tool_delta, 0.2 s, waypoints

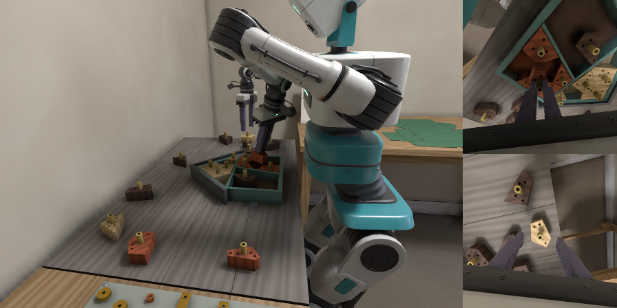R 65 368 1242, 0 100 0, 53 0 85, 72. L 94 348 890, -20 95 24, -77 0 -64, 13. Base. Camera 452, -2 38 92, 100 4 0

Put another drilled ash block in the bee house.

R501501520500500500460 L502500506500500500487 B500500500
